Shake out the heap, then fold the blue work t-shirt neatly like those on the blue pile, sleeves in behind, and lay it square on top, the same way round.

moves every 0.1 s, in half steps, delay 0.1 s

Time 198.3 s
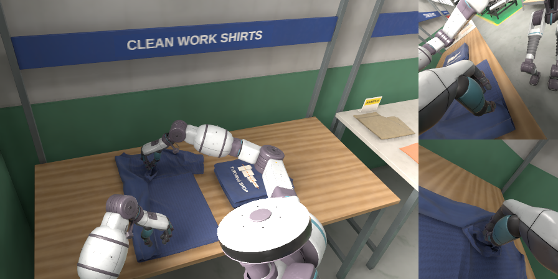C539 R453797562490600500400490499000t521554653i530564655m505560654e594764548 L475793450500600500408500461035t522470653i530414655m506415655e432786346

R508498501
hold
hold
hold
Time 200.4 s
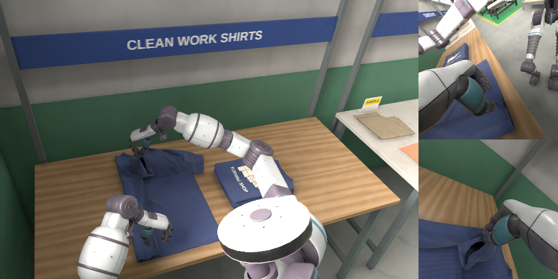C539 R440774556491600500401491505000t521554653i530564655m505560654e578758547 L475793450500600500408500461035t522470653i530414655m506415655e432786345

R461484483
R461484485502498502500
R459486483
R459488483500498500500e459488491
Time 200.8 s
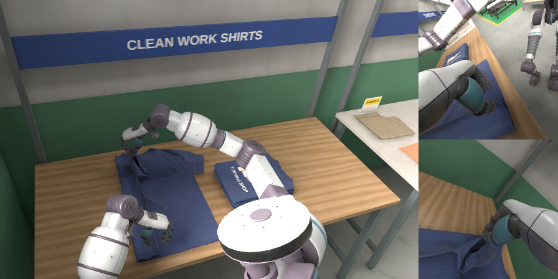C539 R432770553491600500401491505000t521554653i530564655m505560654e569757546 L475793450500600500408500461035t522470653i530414655m506415655e432786345

R459490483500498500500
R459488483
R460494481500498500500
R458492481500498500500
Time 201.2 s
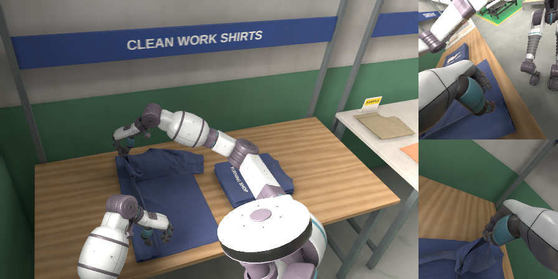C539 R423768549491600500400491503000t521554653i530564655m505560654e560755544 L475793450500600500408500461035t522470653i530414655m506415655e432786345

R459496483500498500500
R459498483
R461504483502498502500
R461508483502496502500
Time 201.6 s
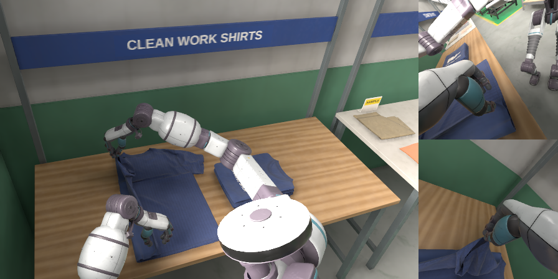C539 R415767546491600500400491502000t521554653i530564655m505560654e551754541 L475793450500600500408500461035t522470653i530414655m506415655e432786345

R462512481
R462514481500498500500
R467516483500498500500
R471514486500498500500
